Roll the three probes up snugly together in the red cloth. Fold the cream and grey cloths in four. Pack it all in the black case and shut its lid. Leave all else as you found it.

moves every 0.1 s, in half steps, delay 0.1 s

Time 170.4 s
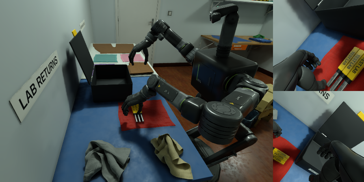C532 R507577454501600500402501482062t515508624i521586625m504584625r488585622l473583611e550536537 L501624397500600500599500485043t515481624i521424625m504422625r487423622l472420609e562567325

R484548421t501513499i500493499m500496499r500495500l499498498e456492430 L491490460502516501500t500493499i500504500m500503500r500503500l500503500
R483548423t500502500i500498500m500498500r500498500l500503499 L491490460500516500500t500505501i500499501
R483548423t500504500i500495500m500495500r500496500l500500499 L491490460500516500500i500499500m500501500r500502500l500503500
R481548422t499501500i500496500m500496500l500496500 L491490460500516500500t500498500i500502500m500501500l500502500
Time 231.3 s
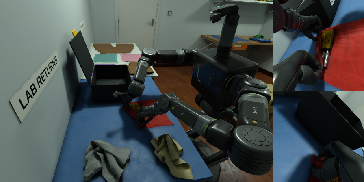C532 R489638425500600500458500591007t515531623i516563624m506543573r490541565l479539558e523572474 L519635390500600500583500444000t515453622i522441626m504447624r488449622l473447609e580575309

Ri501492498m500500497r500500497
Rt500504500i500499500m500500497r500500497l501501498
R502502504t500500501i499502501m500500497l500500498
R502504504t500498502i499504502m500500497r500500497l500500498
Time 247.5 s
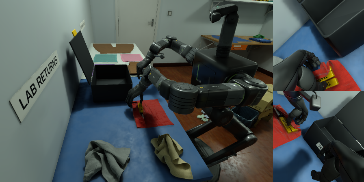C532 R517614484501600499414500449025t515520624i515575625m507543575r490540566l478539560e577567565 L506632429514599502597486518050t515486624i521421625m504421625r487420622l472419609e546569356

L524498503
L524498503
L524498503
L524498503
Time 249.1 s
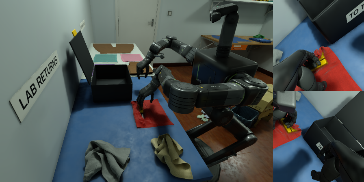C532 R517614484501600499414500449025t515520624i515575625m507543575r490540566l478539560e577566565 L522632432514599502597486518050t515486624i521421625m504421625r487420622l472419609e546569356

L515504502
L513504501
L513502501
L510500499
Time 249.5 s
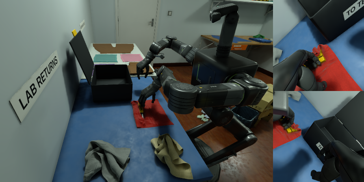C532 R517614484501600499414500449025t515520624i515575625m507543575r490540566l478539560e577566565 L525633432514599502597486518050t515486624i521421625m504421625r487420622l472419609e545570357

hold
L503498499
hold
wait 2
L502476485499500509500
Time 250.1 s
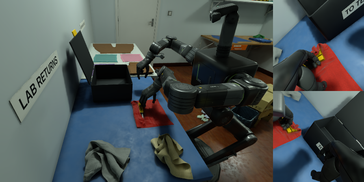C532 R517614484501600499414500449025t515520624i515575625m507543575r490540566l478539560e577566565 L526633433514599502597486518050t515486624i521421625m504421625r487420622l472419609e545570357

L501456470498500515500t500501500i500498500m500499500r500499500l500498500
L491452444498504515500e518462450
L482468424499508509500t500503500i500498500m500498500r500498500l500498500e529470424
L474478410499512506500
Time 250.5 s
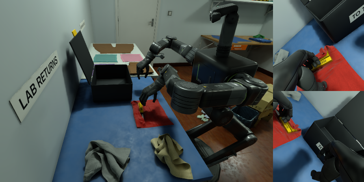C532 R517614484501600499414500449025t515520624i515575625m507543575r490540566l478539560e577566565 L525627426506600501598494517052t515486624i521419625m504420625r487419622l472417609e547566352

L474480410500514504500i500498500m500498500r500498500l500498500
L474478410500514504500t500502500m500498500r500498500
R503498499 L476478411500512504500i500498500m500498500r500497500l500498500
L475478413499512506500t501502500i500498500m500498500e560490419
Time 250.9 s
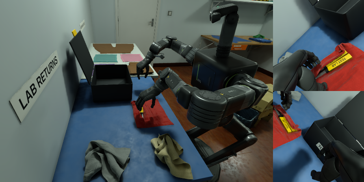C532 R517614483501600499414500449025t515520624i515575625m507543575r490540566l478539560e577567565 L519623408503600500600497508057t514489624i521418625m504417625r487417622l472415609e556563334

L475480417499512506500e559488432
L483486443e541494455
hold
L502500497
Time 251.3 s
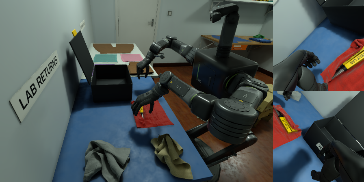C532 R517614483501600499414500449025t515520624i515575625m507543575r490540566l478539560e577566565 L515620395500600500600500501060t515490624i521416625m504416625r487415622l472414609e567562321

L502498501500500500500
L503498499
hold
R504498486502506501500 L507498492500506500500t500499500i500501500m500501500r500501500l501501500
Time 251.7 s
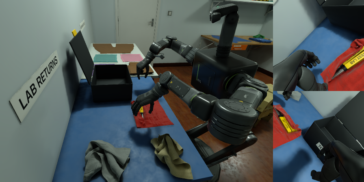C532 R517614484501600499414500449025t515520624i515575625m507543575r490540566l478539560e577567565 L515620395500600500600500501060t515490624i521416625m504416625r487415622l472414609e567562321

R505500464500520500500 L510496483500518500500
R508500444500532500500e433448465 L515496474500528500500t500497500i500502500r500502500l500502500
R508500435500538500500 L517494468502532501500t500491500i500505500m500502500
R507500437502540501500 L518496469502532501500t500499500i500501500m500501500r500503500l500502500
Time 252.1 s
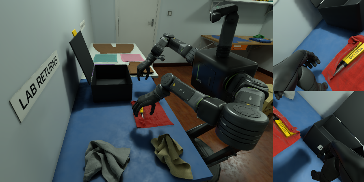C532 R517614476501600499407500462025t515520624i515575625m507543575r490540566l478539560e570562561 L516620392500600499599500488056t515488624i521418625m504417625r487417622l472415610e571563317

R508502440500540500500 L517494471500532500500t500494500i500504500m500503500r500502500
R506500439499540502500 L518496473500532500500t500501500i500501500r500502500
R506500439500540500500e413450407 L517494471500532500500t500497500i500502500m500501500l500501500
R504500438500538500500i499499500e421452397 L514496476500528500500t500492499i500504500m500502500r500503500l500502500
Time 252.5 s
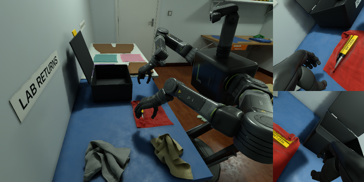C532 R518615465500600500401500488025t515520624i515575625m507543575r490540566l478539560e553551548 L519619386500600500594500467049t515484624i521421625m504420625r487419622l473417610e580564309

R501502440500538500500 L509496485500522500500t500499500i500501500m500501500r500502500
R495504441500540500500t500503500i500498500 L508498495500516500500t500496500i500503500m500503500r500503500l500503500
R493506445500540500500t500501500i500499500 L505498499500512500500t499504500i500500501
R493506445500538500500t500502500i500497500 L505498499500512500500t500501500m501500500r500502500l500502500
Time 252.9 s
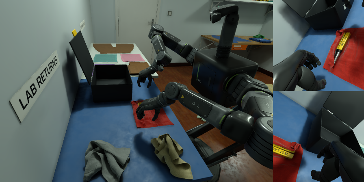C532 R518616453500600500401500514023t515521624i515573625m507543574r490540566l478539560e538543527 L521619383500600500589500454042t515480624i521424625m504422625r487422622l473420610e586564306

R493504445499538502500t500499500i500499500 L507498497500512500500t500502500i500501500m500502500
R494504443499538502500t500501500e468498404 L505496499500512500500m500501500r500502500l500502500
R494504443500538500500t500500501e476498404 L505498499500512500500t500495500i500504499m500502500e507494497
R483512450500538500500t500501500e479508418 L504498498500510500500t500499500i500501500m500502500l500501500
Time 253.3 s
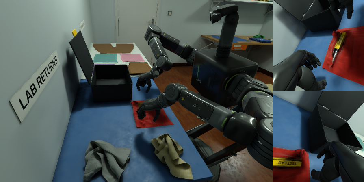C532 R516617442500600500408500539022t515521624i515572625m507543574r490540566l478539560e530543508 L522619383500600500585500447043t515482624i521425625m504423625r487424622l472422610e587565305

R460522462500538500500e481520430 L503498499t500496500i500502500l500501500
R442532473500538500500e483534443 Lt500501500i500499500
R435536476500538500500t500499500e485534447
R450534482499530502500t500499500 Lt500502500
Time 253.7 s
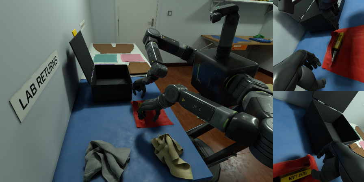C532 R508622434500600500421500562021t515522624i515572625m507543574r490540566l478539560e527546493 L522619382500600500583500444039t515479624i521426625m504425625r487425622l472423610e588564305

R475528492499516502500
R494520499
R502518504
R502514504
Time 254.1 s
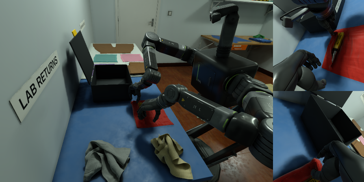C532 R503627432500600500428500570022t515521624i515572625m507543574r490540566l478539560e525551487 L522619382500600500583500444040t515481624i521425625m504425625r487425622l472423610e588564305

R501508503
hold
R502498501
hold
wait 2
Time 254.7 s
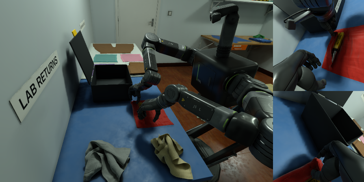C532 R503629432500600500428500570022t515521624i515572625m507543574r490540566l478539560e525552487 L522619382500600500583500444040t515481624i521425625m504425625r487425622l472423610e588564305

R500498504 L502498504
R501498505 L501498505
R501498505
L502498504
hold
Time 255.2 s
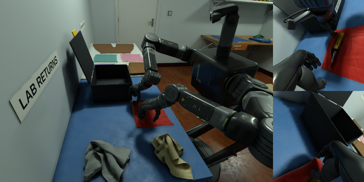C532 R503629432500600500428500569022t515521624i515572625m507543574r490540566l478539560e525552487 L522619383500600500583500444040t515481624i521425625m504425625r487425622l472423610e588564305

hold
R502504501
R502512501
R500516500
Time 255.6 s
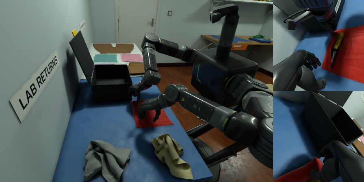C532 R503630432500600500428500570022t515521624i515572625m507543574r490540566l478539560e525552487 L522619383500600500583500444040t515481624i521425625m504425625r487425622l472423610e588564305

R500516500
hold
hold
hold
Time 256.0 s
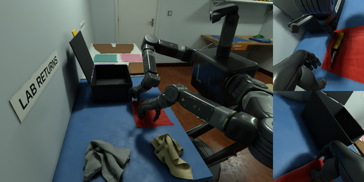C532 R503633432500600500428500570022t515521624i515572625m507543574r490540566l478539560e524554487 L522619383500600500583500444040t515481624i521425625m504425625r487425622l472423610e588564305

Rt500502500i500498500
Rt501507499i501493499m500500499r500500499l501500499
Rt500502500i500498500m499500500r500500501
Rt500507499i500493499m500500499r500500499
Rt499500500i499500500m500500501r500500501
Rt500502500i500497500m500501500r501500500
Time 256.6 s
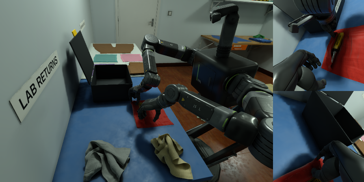C532 R503633432500600500428500569015t515526624i515568625m506543574r490540566l479539559e524554487 L522619383500600500583500444040t515481624i521425625m504425625r487425622l472423610e588564305

Rt501507499i501493499m500500498r500500498l500501498
R502498501t500499500i500501500m499500500r500500501l500500501
Rt500504499i500496499m500499500r499500500l500500501
Rt500509498i501491498m500500498r500501498l500500498
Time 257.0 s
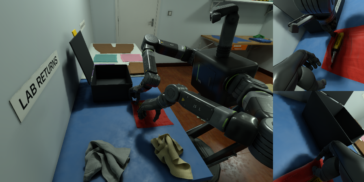C532 R503633432500600500428500570008t516530623i516563624m506543573r490540565l479539558e524554487 L522619383500600500583500444040t515481624i521425625m504425625r487425622l472423610e588564305

Rt501515496i502485496r500500497l501500497
Rt499495502i499505502m500501502r500500501l500500501
Rt500497501i499503501m500500502l500500502
R503498502t500504499i500497499m500500499r500500499l500501499
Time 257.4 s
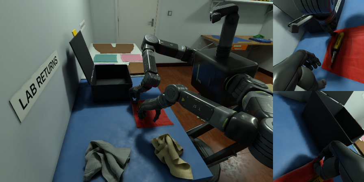C532 R503633432500600500428500570000t516538622i517555623m506543572r490540564l479539557e524554487 L522619383500600500583500444040t515481624i521425625m504425625r487425622l472423610e588564305

Rt501514496i502486495m500500497r500500497
Rm500500497
Rt500495502i499507502m500500503r500500503l500499502
Rt500501500i500500501m500500502r500500502l500499502
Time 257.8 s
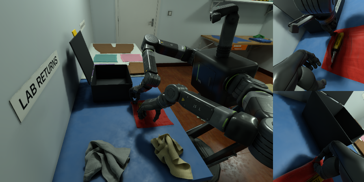C532 R503633432500600500428500570000t516540622i517554623m506544571r490540563l479540557e524554487 L522619383500600500583500444040t515481624i521425625m504425625r487425622l472423610e588564305

Rt501507498i501494498m500500498r500501498l500500498
Rt500507498i501493498m500500497r500500497l501501497
Rt501509497i502491497m500500497r500500497
Rt501510496i502490496m500500497r500500497l501501498
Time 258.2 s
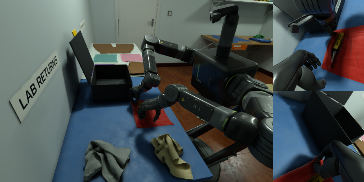C532 R503633432500600500428500569000t516540622i517554623m506544570r490541562l479540556e524554487 L522619383500600500583500444040t515481624i521425625m504425625r487425622l472423610e588564305

R502498501t501511496i502489496m500500497l500500498
Rm500500497r500501497l500500498
Rm500500497r500501497l500500498
R503498502t500512496m500500497l500501498
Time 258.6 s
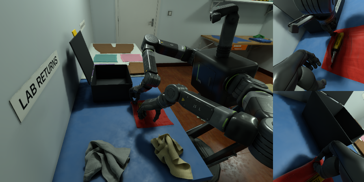C532 R503633432500600500428500570000t516540622i517554624m506544567r490541559l479540554e524554486 L522619383500600500583500444040t515481624i521425625m504425625r487425622l472423610e588564305

Ri501489495r500501498
Ri501488495m500501498l500501499
R502496501r499501499l500501499
hold
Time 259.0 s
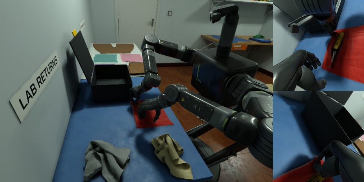C532 R503633432500600500428500570000t516541623i516555624m507544563r490542556l478541551e524554486 L522619383500600500583500444040t515481624i521425625m504425625r487425622l472423610e588564305

hold
hold
R504494505
R507490509
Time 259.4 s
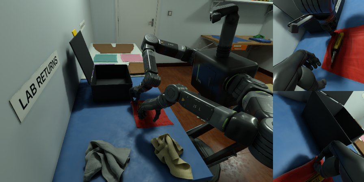C532 R503632432500600500428500570000t516541623i516555624m507545563r489543556l478542551e524554486 L522619383500600500583500444040t515481624i521425625m504425625r487425622l472423610e588564305

R509486512
R509486512
R507486511
R507488511
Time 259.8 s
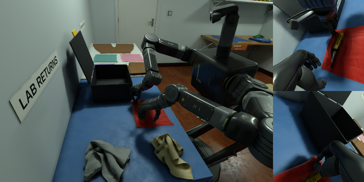C532 R505630433500600500428500569000t516541623i516555624m507545563r489543556l478542551e524553488 L522619383500600500583500444040t515481624i521425625m504425625r487425622l472423610e588564305

hold
hold
hold
R510496506e502494501
R519494511e503488507
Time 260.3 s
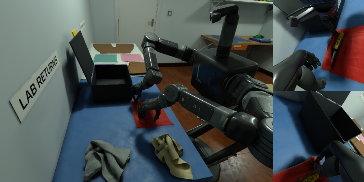C532 R505629434500600500428500569000t516541623i516555624m507545563r489543556l478542551e525552490 L522619383500600500583500444040t515481624i521425625m504425625r487425622l472423610e588564305

R526492515
R525494517
R522498518
R518504520
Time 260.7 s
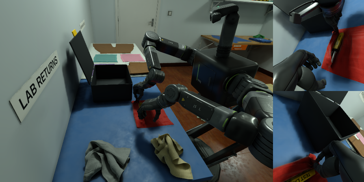C532 R509628437499600500428500570000t516541623i516555624m507545563r489543556l478542551e525550491 L522619383500600500583500444040t515481624i521425625m504425625r487425622l472423610e588564305

R517508522
R517508522
R514510520
R510512518
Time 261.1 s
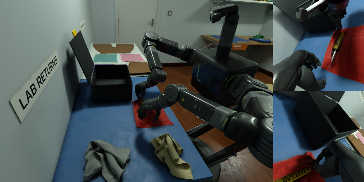C532 R512630440499600500428500569000t516541623i516555624m507545563r489543556l478542551e525551494 L522619383500600500583500444040t515481624i521425625m504425625r487425622l472423610e588564305

R509514517
R507512516
R506508510
hold
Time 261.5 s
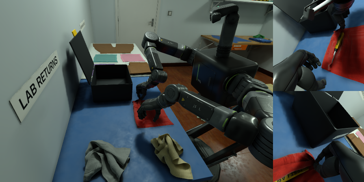C532 R514632443500600500428500569000t516541623i516555624m507545563r489543556l478542551e525552496 L522619383500600500583500444040t515481624i521425625m504425625r487425622l472423610e588564305

hold
hold
hold
R502504504
R504510505
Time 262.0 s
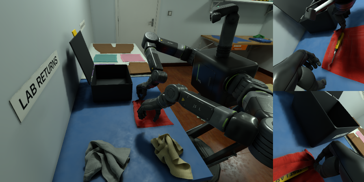C532 R514633444500600500428500570000t516541623i516555624m507545563r489543556l478542551e525552496 L522619383500600500583500444040t515481624i521425625m504425625r487425622l472423610e588564305

R506514506
R506512506
R504508505
hold
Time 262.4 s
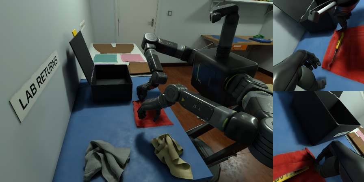C532 R515636444500600500428500569000t516541623i516555624m507545563r489543556l478542551e525554496 L522619383500600500583500444040t515481624i521425625m504425625r487425622l472423610e588564305

R502500504t500507498i501492497m500500502r500500502l500499501
R502498504t500498500i500500499m500499507r500499504l501499503
R502498504t499490501i499508501m500499506r500499506l501497506
Rt499489502i499509502m500499508l501498507
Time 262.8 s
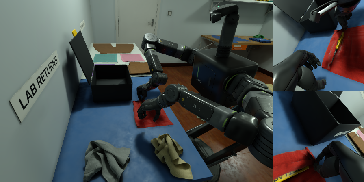C532 R515636445500600500428500569000t516540623i516555624m507544568r490542559l478541553e525554497 L522619383500600500583500444040t515481624i521425625m504425625r487425622l472423610e588564305

hold
Rt500495501r500500502l500500502
R501498503t500496500i499503500r500500502l500500501
hold
